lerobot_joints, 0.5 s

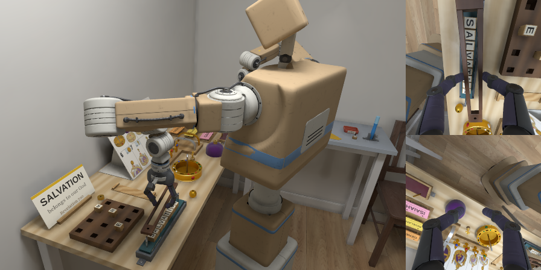R joints 118 41 -122 125 -68 10 30, 323 -280 219, 0 0 -100, -77 63 0, 34, tips 0 -26 146, 0 25 147. L joints 89 54 -118 135 -69 -20 16, 238 317 102, 1 0 -100, 87 49 1, 29, tips 0 23 145, 0 -23 146. Torso joints 622. Base. Camera -356 808 725, 59 -69 -42, -75 -66 4
{"right_j1.pos": 118.2, "right_j2.pos": 40.8, "right_j3.pos": -121.5, "right_j4.pos": 125.4, "right_j5.pos": -68.1, "right_j6.pos": 9.7, "right_j7.pos": 29.9, "right_grip.pos": 27, "right_thumb_x.pos": 0.0, "right_thumb_y.pos": -25.5, "right_thumb_z.pos": 146.1, "right_index_x.pos": 0.0, "right_index_y.pos": 25.1, "right_index_z.pos": 146.8, "left_j1.pos": 89.5, "left_j2.pos": 54.4, "left_j3.pos": -117.9, "left_j4.pos": 134.5, "left_j5.pos": -68.9, "left_j6.pos": -20.4, "left_j7.pos": 15.7, "left_grip.pos": 23, "left_thumb_x.pos": 0.0, "left_thumb_y.pos": 22.9, "left_thumb_z.pos": 145.2, "left_index_x.pos": 0.0, "left_index_y.pos": -22.9, "left_index_z.pos": 145.8, "t1.pos": 622.3, "forward.pos": 0.0, "left.pos": 0.0, "turn_left.pos": 0.0}

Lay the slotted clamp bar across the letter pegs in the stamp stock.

{"right_j1.pos": 118.2, "right_j2.pos": 40.8, "right_j3.pos": -121.5, "right_j4.pos": 125.4, "right_j5.pos": -68.1, "right_j6.pos": 9.6, "right_j7.pos": 30.0, "right_grip.pos": 27, "right_thumb_x.pos": 0.0, "right_thumb_y.pos": -25.7, "right_thumb_z.pos": 146.1, "right_index_x.pos": 0.0, "right_index_y.pos": 24.7, "right_index_z.pos": 147.0, "left_j1.pos": 87.6, "left_j2.pos": 55.5, "left_j3.pos": -118.9, "left_j4.pos": 136.8, "left_j5.pos": -68.7, "left_j6.pos": -23.4, "left_j7.pos": 9.8, "left_grip.pos": 11, "left_thumb_x.pos": 0.0, "left_thumb_y.pos": -2.6, "left_thumb_z.pos": 133.5, "left_index_x.pos": 0.0, "left_index_y.pos": 15.6, "left_index_z.pos": 126.3, "t1.pos": 622.3, "forward.pos": 0.1, "left.pos": 0.0, "turn_left.pos": 0.0}
